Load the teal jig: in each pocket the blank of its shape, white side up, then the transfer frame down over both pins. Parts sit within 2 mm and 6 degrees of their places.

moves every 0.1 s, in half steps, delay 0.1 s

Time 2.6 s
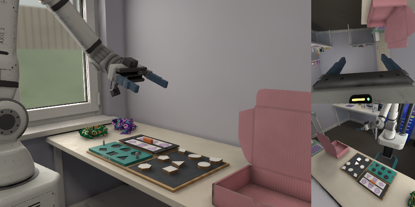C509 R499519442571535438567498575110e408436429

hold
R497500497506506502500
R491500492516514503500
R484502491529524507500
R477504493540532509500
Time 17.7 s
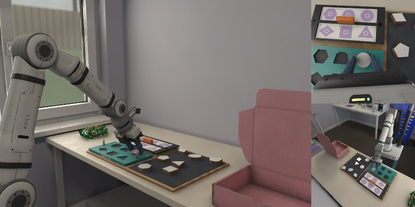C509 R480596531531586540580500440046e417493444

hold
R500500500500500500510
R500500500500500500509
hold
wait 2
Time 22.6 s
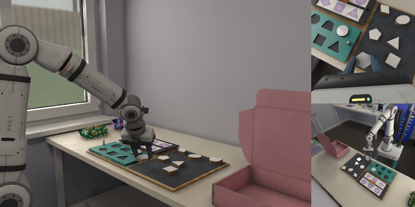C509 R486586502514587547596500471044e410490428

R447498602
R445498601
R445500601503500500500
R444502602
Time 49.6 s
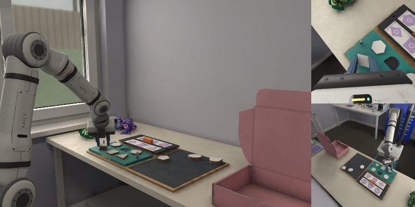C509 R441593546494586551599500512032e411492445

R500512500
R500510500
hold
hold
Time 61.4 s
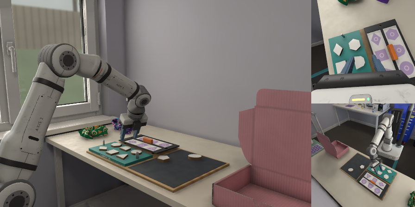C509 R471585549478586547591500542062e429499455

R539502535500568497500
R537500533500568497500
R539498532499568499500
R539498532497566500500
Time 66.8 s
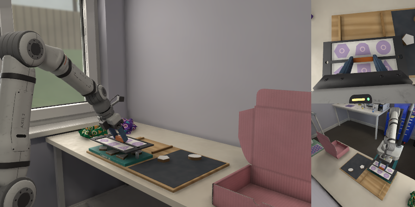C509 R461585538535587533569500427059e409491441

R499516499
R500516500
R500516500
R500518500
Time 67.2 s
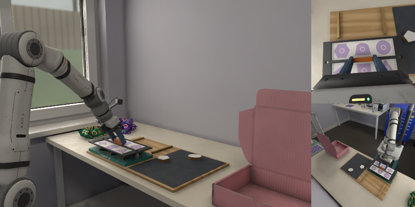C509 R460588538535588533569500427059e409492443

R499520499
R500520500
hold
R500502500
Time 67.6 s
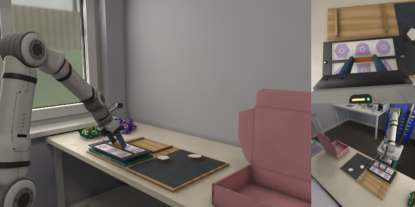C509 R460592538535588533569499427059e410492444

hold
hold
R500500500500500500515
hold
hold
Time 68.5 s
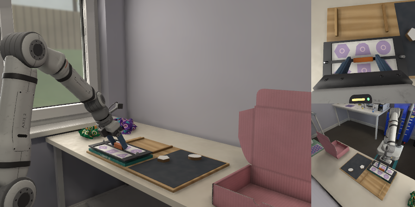C509 R460591538535588533569499427074e410492444

R497440497
R491424492500500500520
R484414485
R476414479
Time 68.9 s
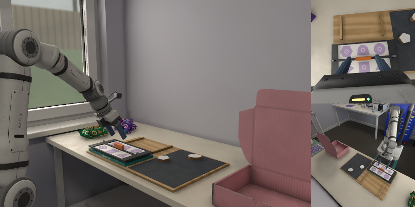C509 R459576536535588533569500427083e406490436

R476416479
R479432481
R488452487
R494476492
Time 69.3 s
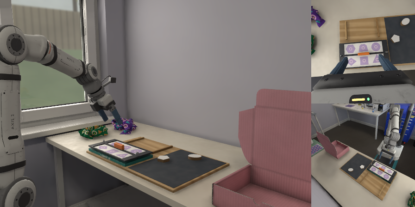C509 R454562532535588533569500428094e403489427

R497490497
hold
hold
hold
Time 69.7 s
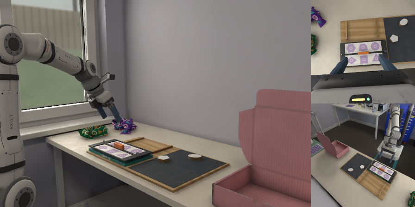C509 R454561532535588533569500428094e402489426

hold
hold
hold
hold
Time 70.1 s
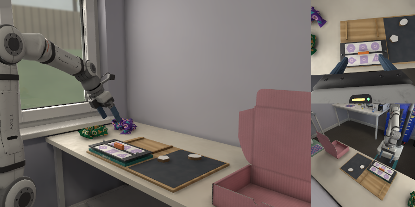C509 R454561532535588533569500428094e402489427

hold
hold
hold
hold
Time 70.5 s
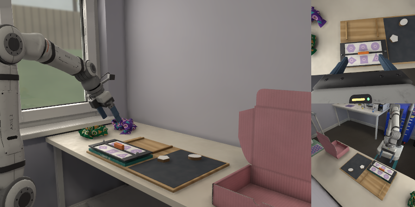C509 R454561532535588533569500428094e402489427

done
